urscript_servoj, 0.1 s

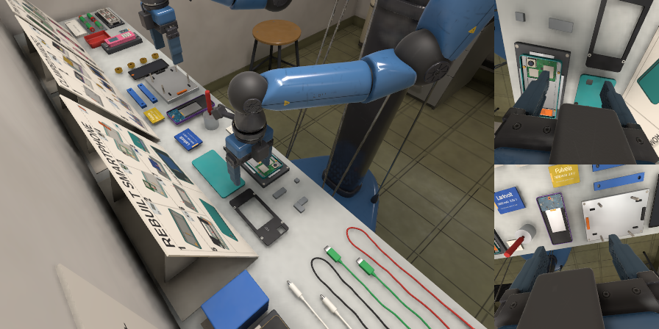R joints 27 4 111 0 -114 -27, 404 -382 185, 0 0 -100, 0 -100 0, 94. L joints -29 8 83 0 -91 119, 435 18 64, 0 -1 -100, 100 0 0, 80. Torso joints 786. Base. Camera 694 349 605, -38 -50 -78, -78 63 -2
servoj([0.4740, 0.0631, 1.9334, 0.0002, -1.9961, -0.4747]) # right
rq_move(0) # right
servoj([-0.5048, 0.1403, 1.4560, 0.0083, -1.5954, 2.0722]) # left
rq_move(38) # left
set_torso([0.786])
set_base([0.000, 0.000, 0.0000])

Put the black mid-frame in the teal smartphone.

servoj([0.4731, 0.0622, 1.9347, -0.0006, -1.9964, -0.4741]) # right
servoj([-0.3836, 0.1496, 1.4527, 0.0047, -1.6012, 1.9532]) # left
set_base([0.000, 0.000, -0.0001])
